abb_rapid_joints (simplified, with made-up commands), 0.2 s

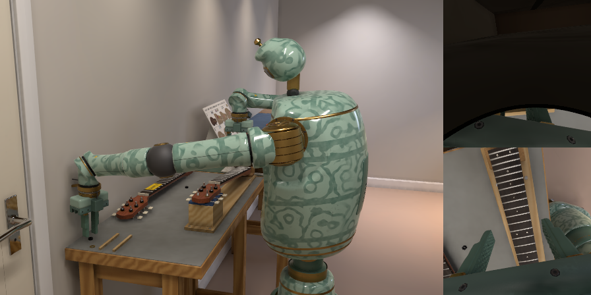R joints 112 96 -99 119 -128 118 -106, 339 -470 162, 0 0 -100, -100 1 0, 70. L joints 88 16 -95 39 117 -91 29, 650 219 30, 4 -1 -100, -34 -94 -1, 23. Torso joints 328. Base. Camera -90 1447 606, 25 -94 -22, -97 -26 1
T_ROB_R: MoveAbsJ [112.4,95.8,-99.4,118.7,-128.4,117.9,-105.9], v10, fine, tool0;
T_ROB_R: g_MoveTo 69.6;
T_ROB_L: MoveAbsJ [88.1,16.4,-94.8,38.6,116.6,-90.9,29.4], v10, fine, tool0;
T_ROB_L: g_MoveTo 23.0;
Set_torso [327.7];
Set_base [0.0,0.0,0.0];

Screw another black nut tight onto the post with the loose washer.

T_ROB_L: MoveAbsJ [86.9,16.7,-94.6,39.4,114.7,-87.6,29.3], v80, fine, tool0;
Set_base [0.0,0.1,0.0];
